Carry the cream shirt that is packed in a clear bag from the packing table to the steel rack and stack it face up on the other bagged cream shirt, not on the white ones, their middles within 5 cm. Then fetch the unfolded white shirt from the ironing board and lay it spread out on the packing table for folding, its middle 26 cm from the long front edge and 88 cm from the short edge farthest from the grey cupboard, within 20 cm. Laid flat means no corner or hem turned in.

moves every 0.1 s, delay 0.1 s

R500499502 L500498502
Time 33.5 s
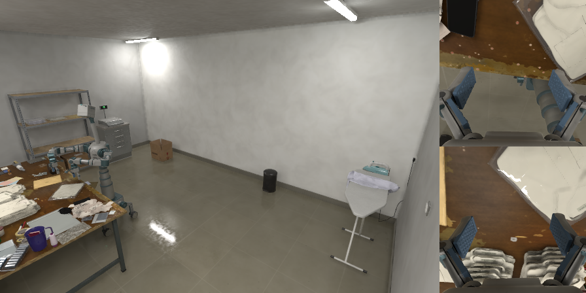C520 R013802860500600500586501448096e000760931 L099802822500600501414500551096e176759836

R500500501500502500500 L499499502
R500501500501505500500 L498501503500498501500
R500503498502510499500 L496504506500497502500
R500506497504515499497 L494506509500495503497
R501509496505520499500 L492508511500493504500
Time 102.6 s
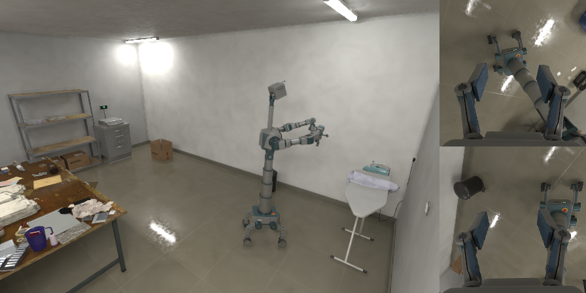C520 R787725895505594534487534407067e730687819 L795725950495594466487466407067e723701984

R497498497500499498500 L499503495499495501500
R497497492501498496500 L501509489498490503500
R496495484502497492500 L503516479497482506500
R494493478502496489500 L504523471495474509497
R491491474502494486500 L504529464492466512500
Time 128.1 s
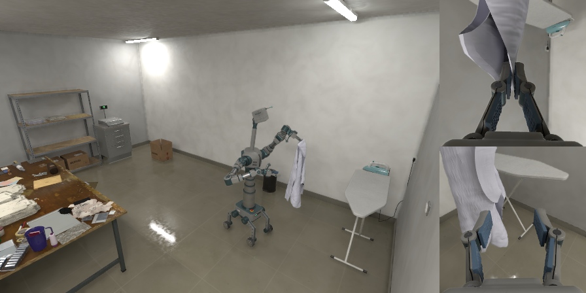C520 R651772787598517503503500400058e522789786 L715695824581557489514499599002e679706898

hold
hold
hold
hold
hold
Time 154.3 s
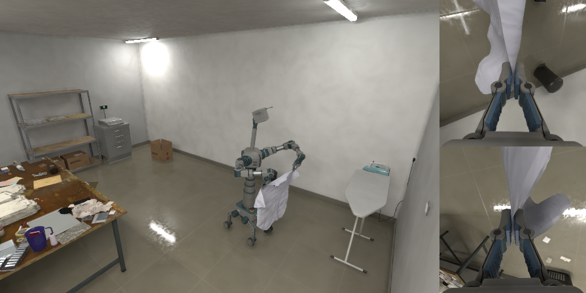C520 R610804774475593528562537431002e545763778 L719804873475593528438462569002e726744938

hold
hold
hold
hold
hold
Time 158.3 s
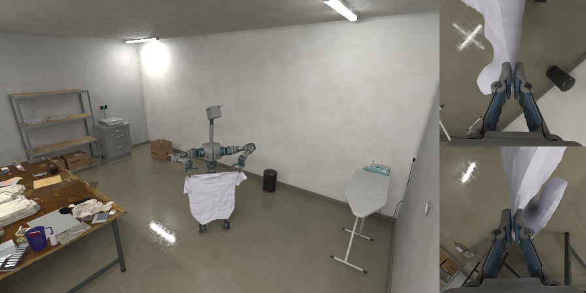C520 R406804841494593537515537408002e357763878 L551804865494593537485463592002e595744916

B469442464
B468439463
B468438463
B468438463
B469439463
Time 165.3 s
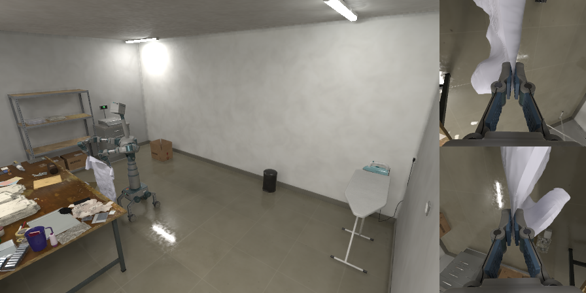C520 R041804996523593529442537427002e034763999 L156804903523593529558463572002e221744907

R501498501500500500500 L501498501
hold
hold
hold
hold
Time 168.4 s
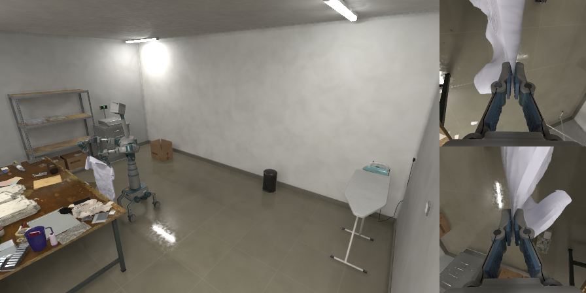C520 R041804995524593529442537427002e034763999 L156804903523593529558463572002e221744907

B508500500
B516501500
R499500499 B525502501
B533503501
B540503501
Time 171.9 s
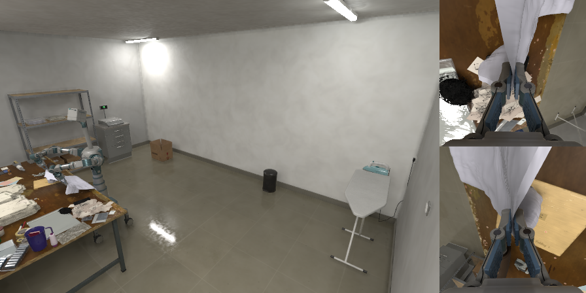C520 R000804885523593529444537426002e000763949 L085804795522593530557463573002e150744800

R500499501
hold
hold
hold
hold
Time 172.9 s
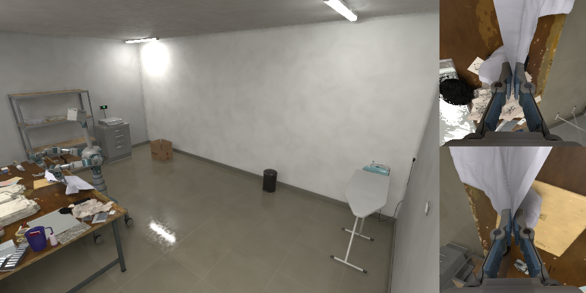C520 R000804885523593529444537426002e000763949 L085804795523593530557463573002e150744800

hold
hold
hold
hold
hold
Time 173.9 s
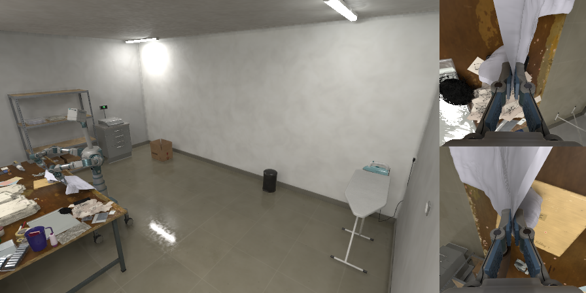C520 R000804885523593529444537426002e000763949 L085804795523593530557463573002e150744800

hold
hold
hold
hold
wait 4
R496497502 L497497501
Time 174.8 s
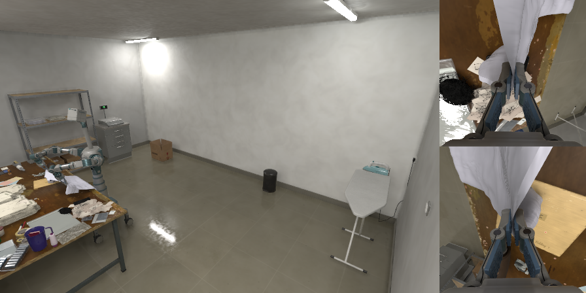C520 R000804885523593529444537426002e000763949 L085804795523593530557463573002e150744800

R491494504e501494499 L491495503e493501499
R482491506e502487501 L482491505e479496499
R473489508e503483501 L474489507e471492500
R465490510500501501500e503482500 L466489508e464493501
R461492510e503483497 L461492509e459495502
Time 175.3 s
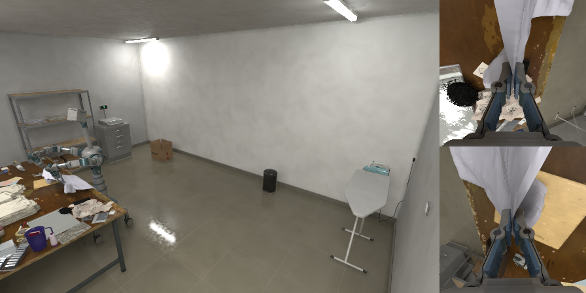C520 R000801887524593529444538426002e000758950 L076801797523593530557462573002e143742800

R461497509e503486492 L461497507
R464501506e503488488 L464501505
R475506500e502494485 L474507499
R488509492e501501483 L486510493
R503512484 L500514486
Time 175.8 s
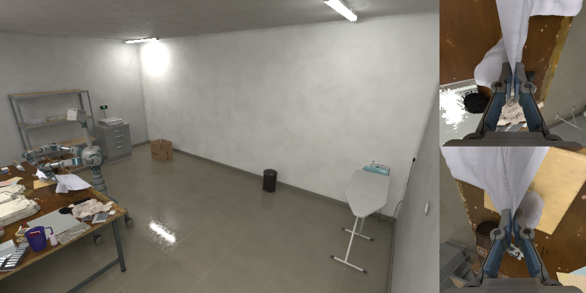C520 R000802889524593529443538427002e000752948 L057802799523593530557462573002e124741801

R513514478 L510515480
R519514475 L516516476
R522515474500500501500 L518516476
R523515474 L518516477
R522515474 L517515478499501500500e502509497
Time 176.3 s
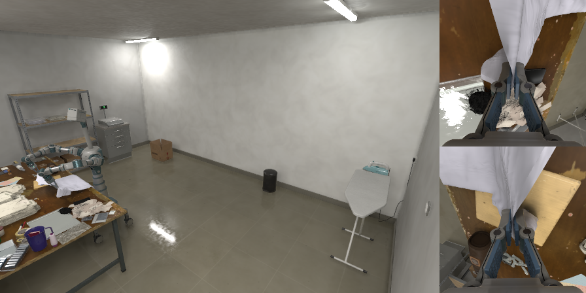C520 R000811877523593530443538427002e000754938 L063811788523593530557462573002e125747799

R520513476 L515514480
R517512481 L513511483
R512508487 L510507488
R508504492 L506504493
R504500497
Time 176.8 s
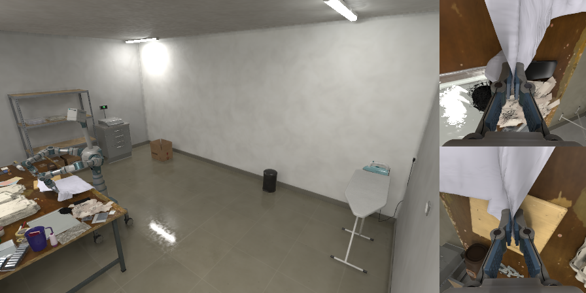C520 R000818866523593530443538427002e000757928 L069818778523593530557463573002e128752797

R502499500
L501498501
hold
hold
hold
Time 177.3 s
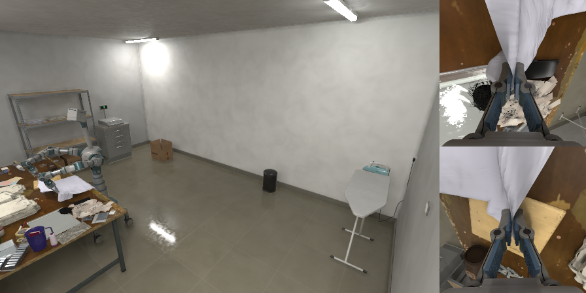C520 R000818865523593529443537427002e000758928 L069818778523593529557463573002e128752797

hold
hold
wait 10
R500501499 L501501499
R498505497 L500505496
R495511494 L497511492
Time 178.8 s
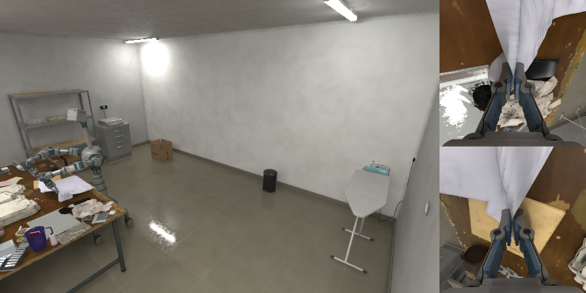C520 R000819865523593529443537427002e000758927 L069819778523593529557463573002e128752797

R492516492 L496516489
R490521489 L494521486
R489523488 L493523484e475519501
R488523490499500502500 L491523487498500501500e475516502
R487521492498500503500 L489521491497500502500
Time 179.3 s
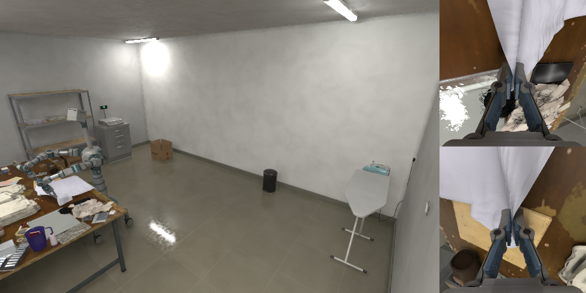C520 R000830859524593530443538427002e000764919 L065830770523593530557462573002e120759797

R486519496497500503500 L487519496496500502500
R486518498496500503500 L485518499496500503500
R485516499495500504500 L483516500495500504500
R485515499494500505500 L483516500494500505500
R488515498492500506500 L486515498492500506500
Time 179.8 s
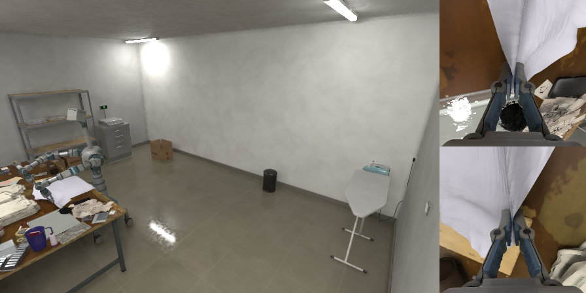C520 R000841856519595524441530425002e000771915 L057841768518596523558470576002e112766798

R489513496491500508500 L490513495491500507500
R492511494490500508500 L495511492490500508500
R494508494490500508500 L499509491490500508500
R497505495492500506500e497498506 L501505491492500506500e507499499
R499502497495500504500 L501502494495501504500e502498500
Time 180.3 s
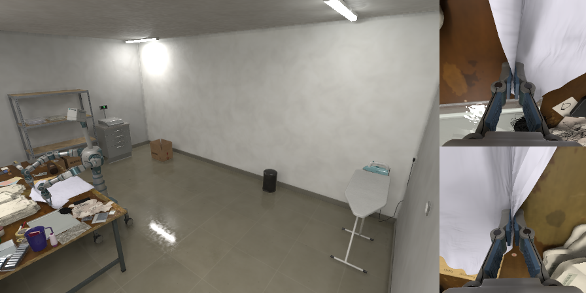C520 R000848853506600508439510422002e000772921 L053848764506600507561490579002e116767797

R500500499497500502500 L501500497497500502500
hold
hold
hold
hold
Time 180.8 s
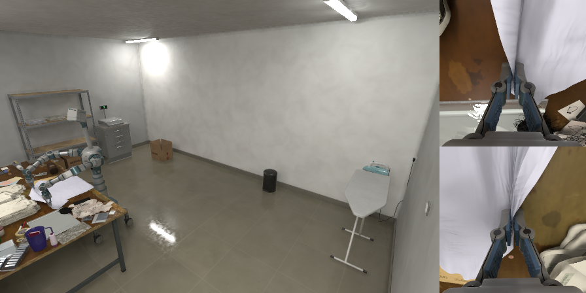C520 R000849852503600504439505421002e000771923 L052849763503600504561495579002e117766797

hold
hold
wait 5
R499498499 L501498499
R498498498 L500498498
R497498496 L498499496
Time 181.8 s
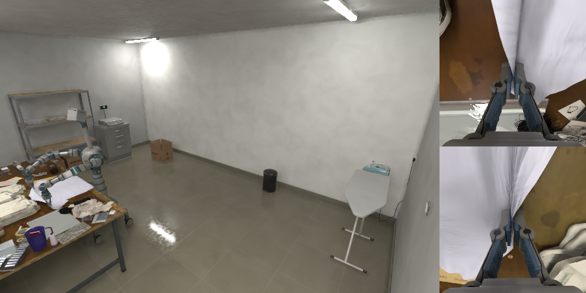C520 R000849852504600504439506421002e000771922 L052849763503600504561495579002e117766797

R496498495500500501511 L497499494500500500511
R496497495 L498498494
R497496496500500501526 L498498496500500500528
R500495497 L498496499
R501494499500499500521 L500494501500500501514
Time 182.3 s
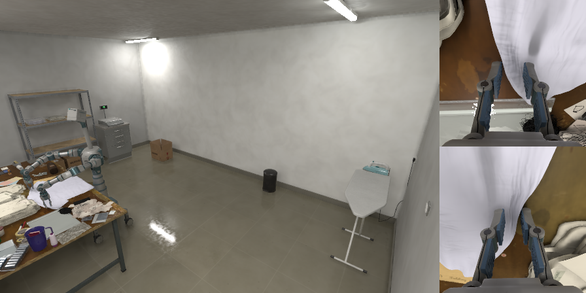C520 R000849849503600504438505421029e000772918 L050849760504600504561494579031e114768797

R501488501499500501500 L501488502
R502481502 L502481502499500501500
R503471502499500501500 L502471503498500501500
R504463503498500501500 L503464504498500501500e505480501
R506458505498500501500 L505458505498500501500
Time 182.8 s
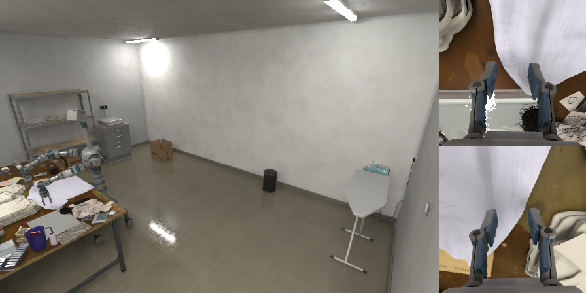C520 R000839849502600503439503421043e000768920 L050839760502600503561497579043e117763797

R509456508498500501500 L506456509498500501500
R513454511 L508454515499500501500
R517453515 L511454521e517475504
R521453518500500500500 L514453525e519473506
R524454520 L514453527e520476507
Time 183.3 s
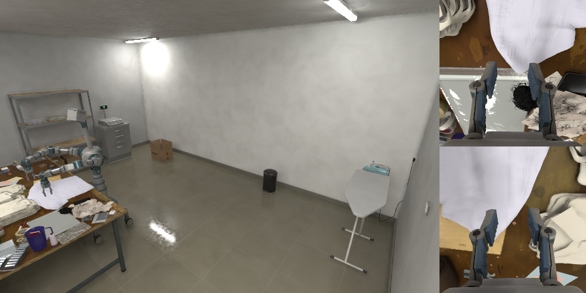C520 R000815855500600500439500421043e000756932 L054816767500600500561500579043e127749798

R523458519 L513458526e515481506
R520464516 L512464522e512484506
R514474511 L508474516
R509484506 L505484510501500500500
R504492503 L503492504
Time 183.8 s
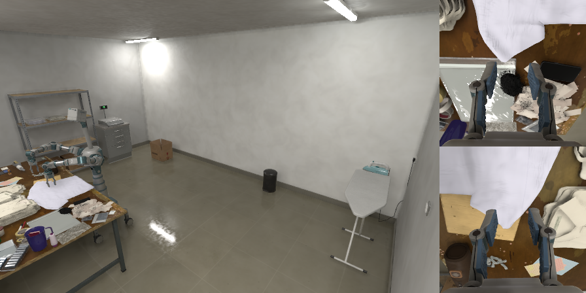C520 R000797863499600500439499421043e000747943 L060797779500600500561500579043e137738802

hold
L501499501
hold
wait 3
R501499500 L500498501
hold
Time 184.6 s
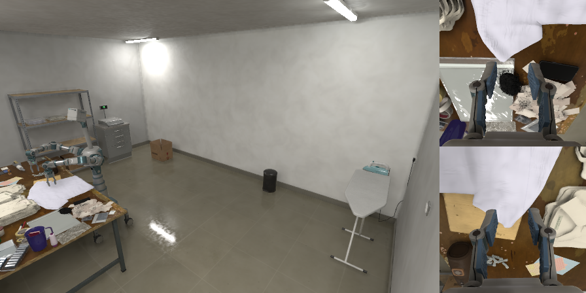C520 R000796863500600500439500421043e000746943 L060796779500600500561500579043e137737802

hold
L501499501
hold
hold
hold
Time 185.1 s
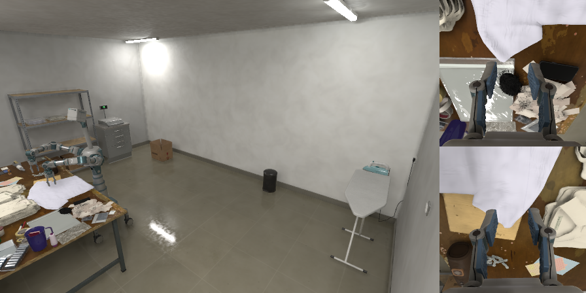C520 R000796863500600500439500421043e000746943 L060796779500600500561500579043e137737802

hold
hold
hold
hold
hold
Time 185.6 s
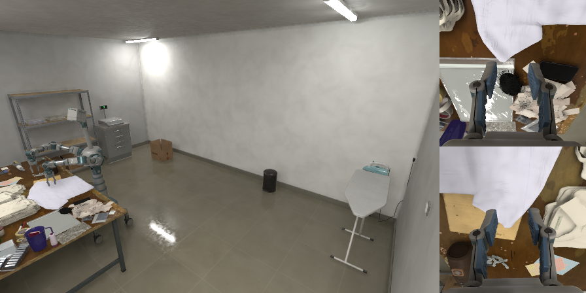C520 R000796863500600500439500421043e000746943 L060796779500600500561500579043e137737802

done
